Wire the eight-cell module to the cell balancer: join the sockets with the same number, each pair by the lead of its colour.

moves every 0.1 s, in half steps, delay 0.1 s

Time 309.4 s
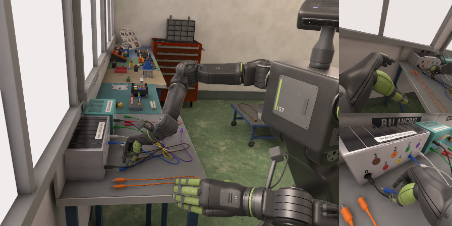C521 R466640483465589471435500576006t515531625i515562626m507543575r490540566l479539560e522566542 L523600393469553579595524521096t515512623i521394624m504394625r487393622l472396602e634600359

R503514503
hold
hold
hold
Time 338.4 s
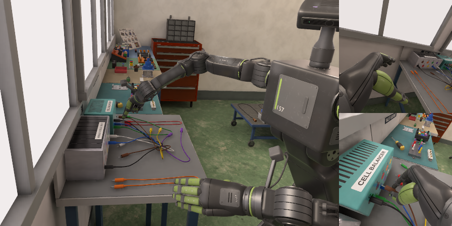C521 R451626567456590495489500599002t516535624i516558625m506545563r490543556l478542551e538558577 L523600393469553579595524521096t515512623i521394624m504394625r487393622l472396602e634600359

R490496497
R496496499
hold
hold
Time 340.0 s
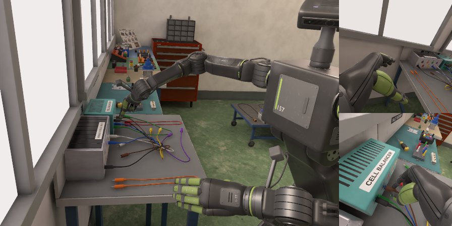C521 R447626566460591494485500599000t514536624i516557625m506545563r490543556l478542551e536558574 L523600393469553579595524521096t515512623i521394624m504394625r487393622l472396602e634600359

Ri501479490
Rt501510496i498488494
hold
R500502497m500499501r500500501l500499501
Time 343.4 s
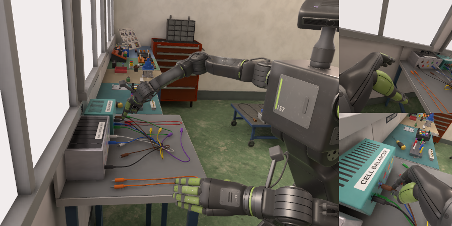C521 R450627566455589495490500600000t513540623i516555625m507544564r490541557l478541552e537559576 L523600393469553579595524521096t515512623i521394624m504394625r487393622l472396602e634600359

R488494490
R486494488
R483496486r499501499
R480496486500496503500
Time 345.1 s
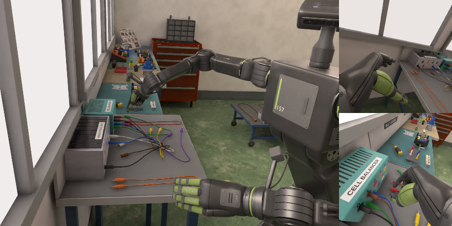C521 R457619576455589493485500599007t515531624i515562625m507544571r490541564l478539557e548557587 L523600393469553579595524521096t515512623i521394624m504394625r487393622l472396602e634600359

R520544544m500500502
R509550521t500501500m500500502r500499501
R503548505502498501500
R501542498
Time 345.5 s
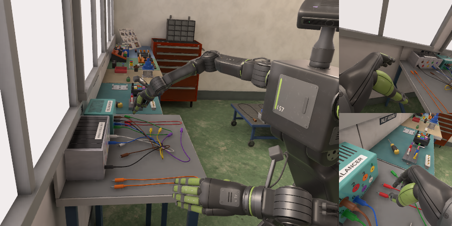C521 R461628586455589491481501598007t515531624i516562625m507543573r490541566l479539559e554559592 L522600393469553579595524521096t515512623i521394624m504394625r487393622l472396602e634600359

R501534498
R501518498
hold
hold
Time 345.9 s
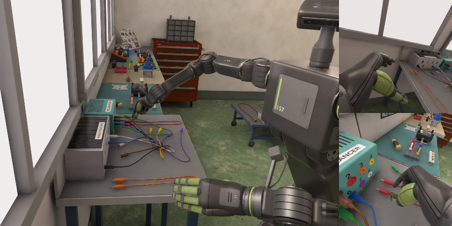C521 R461636586455589491480500598006t515532624i516562625m507543574r490540566l479539559e552561590 L522600393469553579595524521096t515512623i521394624m504394625r487393622l472396602e634600359

hold
R484500494500502500500t500504500i500496500e477494483
R470504492
R475514492t500504500i500496500
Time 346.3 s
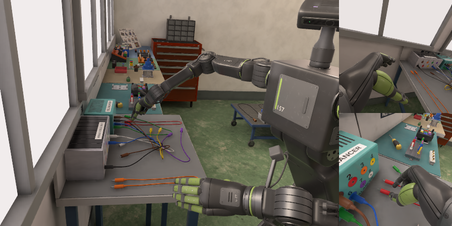C521 R458636586455589491481500598003t515534624i516560625m507543574r490540566l479539559e550560589 L523600393469553579595524521096t515512623i521394624m504394625r487393622l472396602e634600359

R493526496500500497500t500505499i501496499
R500518500t502519493i503482493m500500498r500501498l500500499
Rt500506498i501494498m499500500r500500499l501500500
R504498498t502515494i503486494m500500498r500500498l500500498
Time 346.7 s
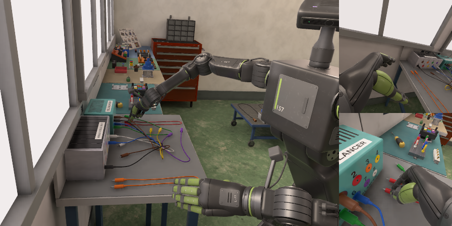C521 R456640585456590491481500598000t516542622i517552623m507543573r490540565l479539559e546561585 L522600393469553579595524521096t515512623i521394624m504394625r487393622l472396602e634600359

Rt499494502i499505502m500500501r500500501l500500501
Rt500496501i499504501
R501498498500500503500t499494501i498506501
R503500500t500493501i499506501
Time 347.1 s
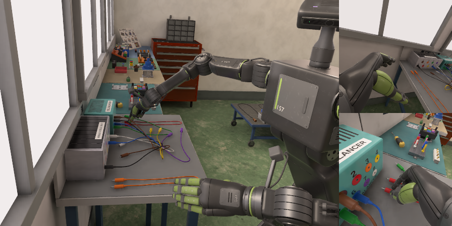C521 R456641585456589491481500598000t515538624i517556625m506543574r490540566l478539559e546561585 L522600393469553579595524521096t515512623i521394624m504394625r487393622l472396602e634600359

R503502500t500493501i499507501
R503502500
R501504498t500497500
R503506500
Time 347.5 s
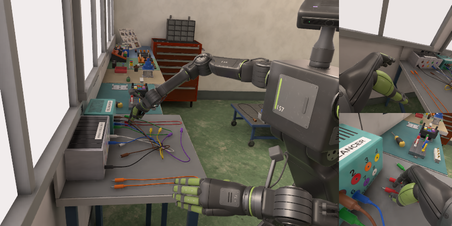C521 R456642585455589491481500598006t515531624i516562626m507543574r490540566l478539559e546562585 L522600393469553579595524521096t515512623i521394624m504394625r487393622l472396602e634600359

R503508500
R503508500
hold
R503500500
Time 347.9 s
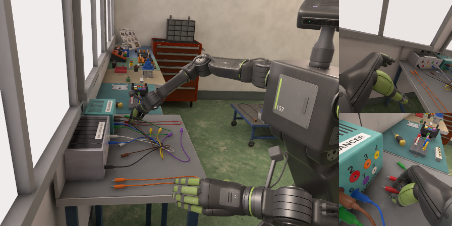C521 R456644585455589491481500598008t515531624i516563626m507543574r490540566l478539559e545563584 L522600393469553579595524521096t515512623i521394624m504394625r487393622l472396602e634600359

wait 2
R503500500t500505500i500495500
R503504500
Ri501494500
R502504501503502500500t500506500i501494500
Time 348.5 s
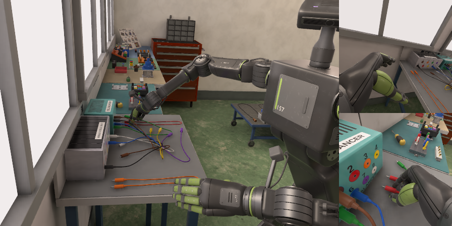C521 R456644585455589491481500598005t516532625i516560626m507543574r490540566l478539559e545563584 L523600393469553579595524521096t515512623i521394624m504394625r487393622l472396602e634600359

R500504503i500499500
Rt500508497i501493497
Rt501515494i502487494m500500497r500500497l501500498
R500504503500500500500t501520492i503481492
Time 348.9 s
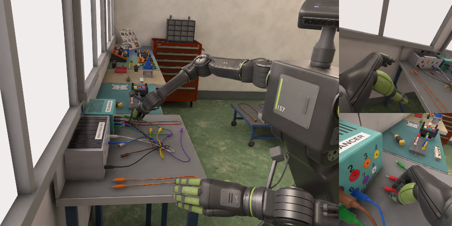C521 R456644585455589492482500598002t516533625i516558626m507543574r490540566l478539559e544563584 L523600393469553579595524521096t515512623i521394624m504394625r487393622l472396602e634600359

Ri503484493m500500497r500500497l501500497
R502498504i503484494m500500497r500500497l501500497
R503482503m500500497
R504460501t501517495i501487495m500500497r500500497l500500498
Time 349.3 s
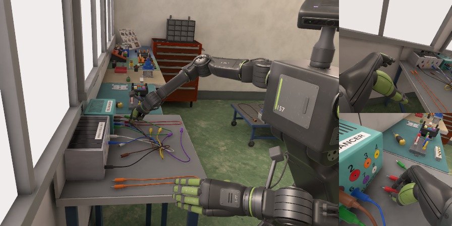C521 R456644585455589492482500598001t516534624i517556625m507544570r490540562l479539556e545563584 L523600393469553579595524521096t515512623i521394624m504394625r487393622l472396602e634600359

R507424498t502510497i501491496m500500497r500500497l500500498
R509400487500502500500t503508498i501492497m500500497l500500498
R510402461m500500497r500501497l500501498
R508420433500502500500t502511497i502489497m500500497
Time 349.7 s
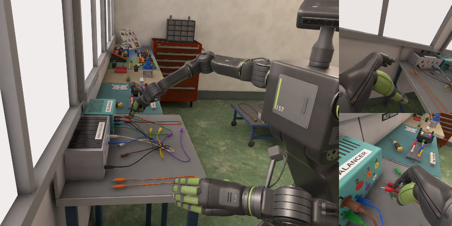C521 R457630584455589492482500598001t515535624i516557625m507544566r490540559l479539554e549559588 L522600393469553579595524521096t515512623i521394624m504394625r487393622l472396602e634600359

R504450409500504500500t501513496i502487496m500501498l500501499
R502478393t501515495i502485495m500501498r500501499l500501499e457486461 Le497502500
R504494388500502500500t502516494i502484493
R504496388500502500500t501511497i501489496r499501499l500501499
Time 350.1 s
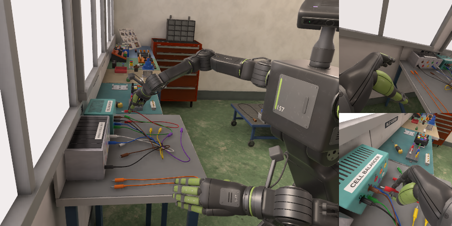C521 R458619566455589493484500599001t516535624i516557626m507545563r490541557l478541552e545556584 L522600393469553579595524521096t515512623i521394624m504394625r487393622l472396602e634600359

R506498389500504500500t501508497i501493497r499501499
R504498388
R504498388500502500500
R503500389500502500500t502508498r500501500
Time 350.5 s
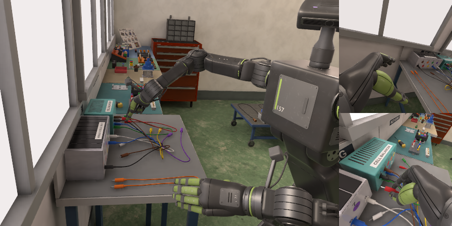C521 R458619542455589494486500599001t515535624i516557625m507545563r490542556l478542551e534555572 L523600393469553579595524521096t515512623i521394624m504394625r487393622l472396602e634600359

R503498389500502500500e458500417
R506498389500502500500e460500408
R506498389500502500500e466504405
R504500390500502500500e473508403
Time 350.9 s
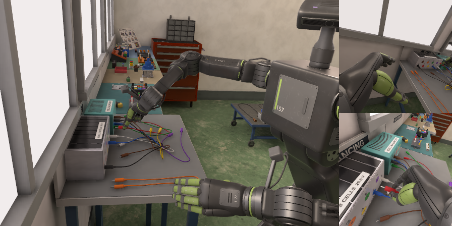C521 R459619518455589495488499599002t516534624i516557625m507545563r490543556l478542551e525556554 L522600393469553579595524521096t515512623i521394624m504394625r487393622l472396602e634600359

R503504395499502502500
R501514403499502502500
R499530428
R496544455500502500500
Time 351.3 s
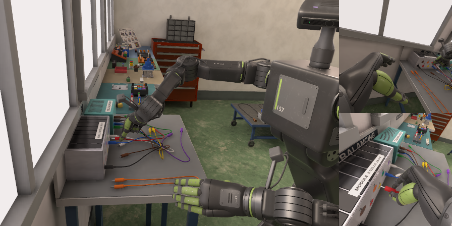C521 R459621495454589496490499599002t516534624i516557625m507545563r490543556l478542551e521558534 L523600393469553579595524521096t515512623i521394624m504394625r487393622l472396602e634600359

R496552480
R497552495
R497546503
R497536503
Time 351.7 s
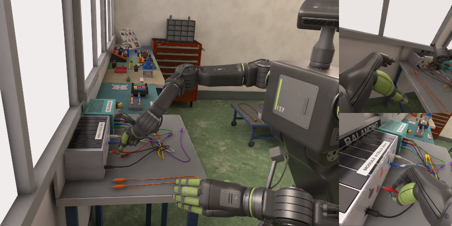C521 R458632489455589497491499600002t516534624i516557625m507545563r490543556l478542551e521565524 L523600393469553579595524521096t515512623i521394624m504394625r487393622l472396602e634600359

R499520502
hold
hold
hold
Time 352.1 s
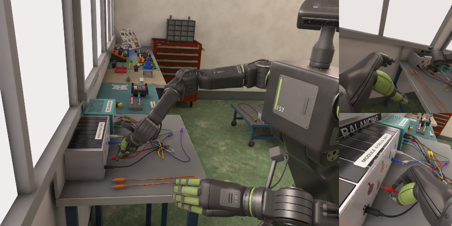C521 R457637488454589496491499600002t516534624i516557625m507545563r490543556l478542551e521568523 L523600393469553579595524521096t515512623i521394624m504394625r487393622l472396602e634600359

hold
R502498504
R500498506
hold
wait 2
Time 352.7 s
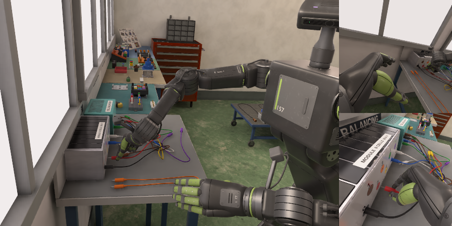C521 R457637489454589496491499600002t516534624i516557625m507545563r490543556l478542551e521568523 L523600393469553579595524521096t515512623i521394624m504394625r487393622l472396602e634600359

R496498502498500499500
R492498501500500497500
R490498499
R490498499
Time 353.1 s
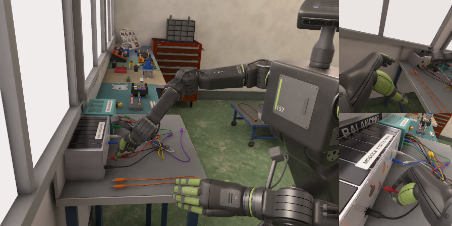C521 R456637489456589496491499600002t516534624i516557625m507545563r490543556l478542551e521568522 L523600393469553579595524521096t515512623i521394624m504394625r487393622l472396602e634600359

R494498500
R499498502
hold
hold
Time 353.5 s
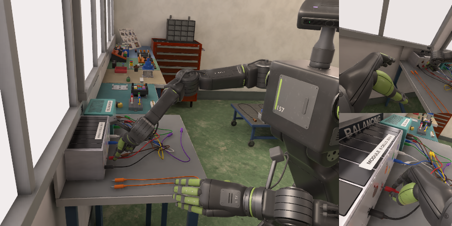C521 R454637489456590496491499600002t516534624i516557625m507545563r490543556l478542551e521568521 L523600393469553579595524521096t515512623i521394624m504394625r487393622l472396602e634600359

R499498502t502509497i502491497
R496498502t502510497i502490497
R494498500
R494498500t502512496i501487495
R493498499t503514495i502485494
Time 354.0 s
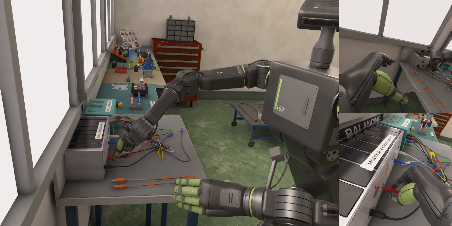C521 R454637489456590497491499600001t515535624i516557626m507545563r490543556l478542551e521569520 L523600393469553579595524521096t515512623i521394624m504394625r487393622l472396602e634600359

R493498499t503516494i503483493
Rt504518493i504481492
Rt504520492i504479491
Rt504521492i502478490
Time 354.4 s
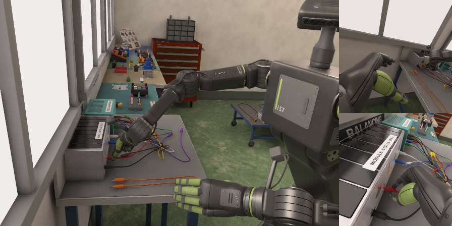C521 R453637488456590497491499600000t515536624i518557625m507545563r490543556l478542551e522569519 L523600393469553579595524521096t515512623i521394624m504394625r487393622l472396602e634600359

Ri500477490
Rt505520492i502478490
R500498500t503510497i500488496
R503498500t500500499i499500500
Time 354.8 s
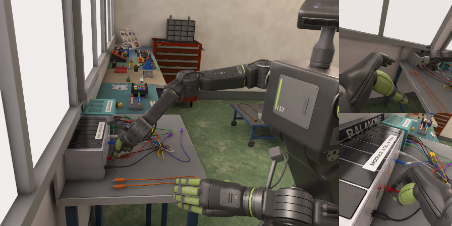C521 R453637489456590497491499600000t514536623i518557626m507545563r490543556l478542551e522569519 L523600393469553579595524521096t515512623i521394624m504394625r487393622l472396602e634600359

R510500501499498502500t500498500i500502500
R522504505497494503500t500497500i500503500
R525506505
R515502505
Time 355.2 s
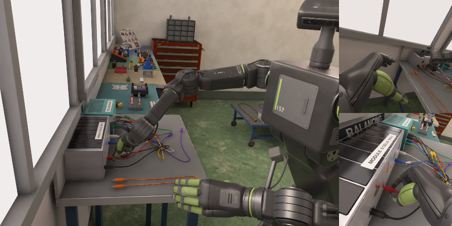C521 R454638488455589495489500599003t515534623i518560626m507545563r490543556l478542551e521569522 L522600392469553579595524521096t515512623i521394624m504394625r487393622l472396602e634600359

Rt500501500
Rt500501500i500501499m500499502r500499502l500499501
Rt500499500i499501499m500499506r500497503l500499504
R502500504t501503501i499495500m499499511r500497510l501498509
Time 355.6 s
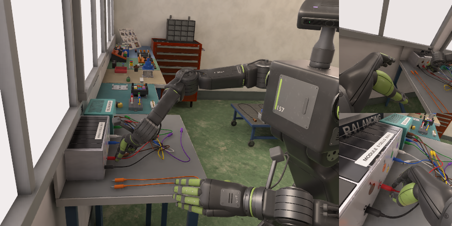C521 R456638489455589494488500599004t515534624i517561626m507545563r490543556l478541551e521568523 L523600393469553579595524521096t515512623i521394624m504394625r487393622l472396602e634600359

R500500506500498500500i498497501
Ri499496500
Rt500505500i500494500m500500502
Rt500500499i501493500
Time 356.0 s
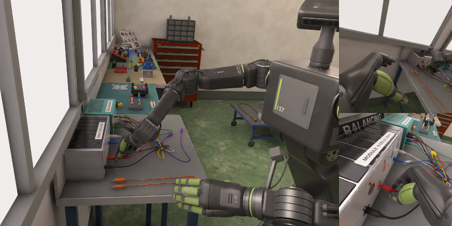C521 R456639489455589494487500599000t515536625i516558626m506543574r490540566l479539560e521569524 L523600393469553579595524521096t515512623i521394624m504394625r487393622l472396602e634600359

Rt500502499i500497499
Rt501512496i502488495m500500498r500501498l500500498
Rt503524491i504480490m500500497r500500497
Rt504529487i506473486m500500497l501500497
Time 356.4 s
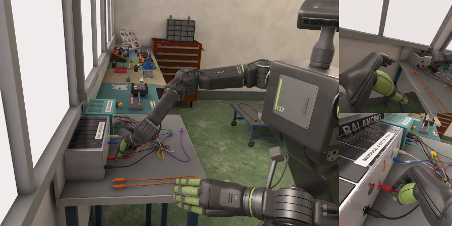C521 R456639489455589494487500599000t515536624i516555626m506543574r490540566l479539560e521569524 L523600393469553579595524521096t515512623i521394624m504394625r487393622l472396602e634600359

R497496500t503521492i504480491m500500497r500500497
R494494498t501512496i502488495m500500497r500500497l501501497
R493492496t502513496i503486495m500500497r500500497
R490492497t502516494i503483493m500500497r500500497l500500498
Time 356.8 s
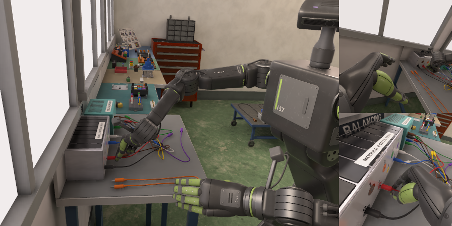C521 R456638489455589494488500599000t514539624i516555626m506543570r490540562l479540556e521569523 L523600393469553579595524521096t515512623i521394624m504394625r487393622l472396602e634600359

Rt503519493i504479491m500500497r500501497l500500498
Rt503521491i504476489m500500497l500500498
Rt504523489i505473487m500500497r500501498l500501498
Rt505526488i506471485m500500497r500501498l500501498
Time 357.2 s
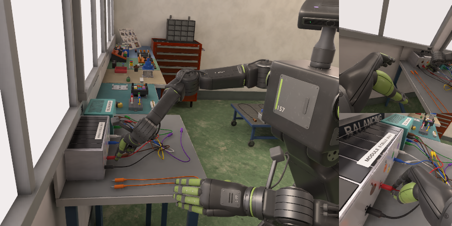C521 R456638489455589495488500599000t514540624i516556626m506544566r490541559l478540554e521569522 L523600393469553579595524521096t515512623i521394624m504394625r487393622l472396602e634600359

R493496499m500501498
R491494498t504525488m500501498r500501499
R488494495r500501499l500501499
R488494495
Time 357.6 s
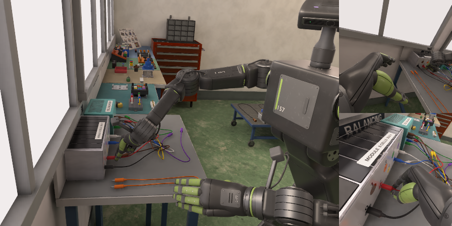C521 R455638488455589495488500599000t514541623i516556626m506545563r490541557l478541552e521569522 L523600393469553579595524521096t515512623i521394624m504394625r487393622l472396602e634600359

R487494497
R487494497
R487494497
hold
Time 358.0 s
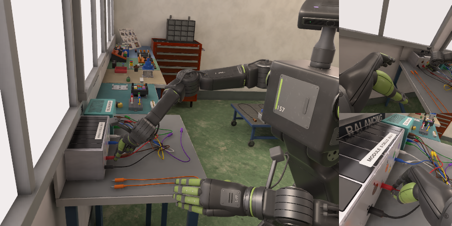C521 R455638488456589495488500599000t514541623i516556626m506545563r490542556l478542551e522569521 L523600393469553579595524521096t515512623i521394624m504394625r487393622l472396602e634600359

hold
R496496502i506471486r499501500
R505496504t503515493i504481491m500500502r500500501l500499501
R509480505499494502500t501496499i500500498m500500504r500498506l501498505
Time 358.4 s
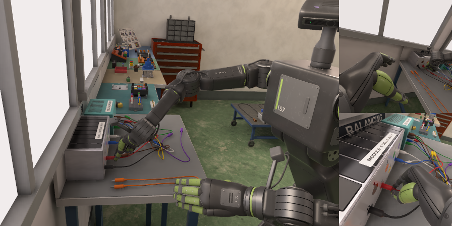C521 R455638488455589495488500599000t514541623i516556626m506545563r490542556l478542551e522569521 L523600393469553579595524521096t515512623i521394624m504394625r487393622l472396602e634600359

R513462509499488502500t500484501i499513499m500497508r500498505
R519452524500476503500t499482501i498515500m500499509r500499508
R529464543500468500500i498515501l500500502
R527480557500464500500t500494500i499506500r500500504l500500502
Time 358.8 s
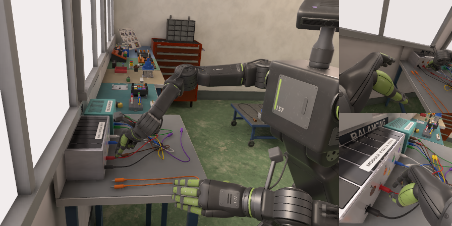C521 R457633490455589490478500598010t515529624i516565625m506543571r490540562l479540556e521564530 L522600392469553579595524521096t515512623i521394624m504394625r487393622l472396602e634600359

R523492562500462500500t500499500i499501500
R522500564500462497500m500500501l500500502
R522500564500464497500
R522504561500464500500
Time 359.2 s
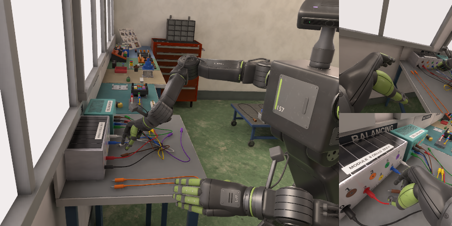C521 R462630502460589478453500588020t515523624i515571625m506544574r490540566l478540558e525559552 L523600393469553579595524521096t515512623i521394624m504394625r487393622l472396602e634600359

R520508551500468500500l501499501
R511520530500478500500
R501530508500490500500
R497522497
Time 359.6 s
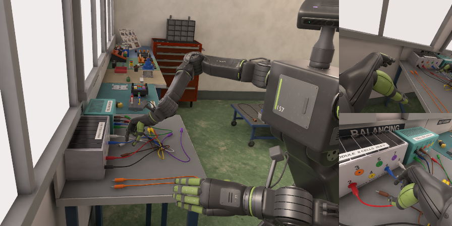C521 R466633512466589470434500575020t515523624i515572625m506543574r490540566l479539559e532558568 L523600393469553579595524521096t515512623i521394624m504394625r487393622l472396602e634600359

hold
hold
hold
hold
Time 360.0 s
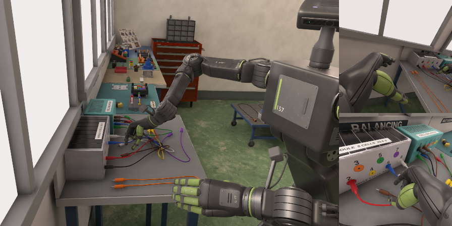C521 R465636511466589470433500574020t515523624i515572625m506543574r490540566l479539559e531560567 L522600393469553579595524521096t515512623i521394624m504394625r487393622l472396602e634600359

hold
hold
R501498498
hold
hold
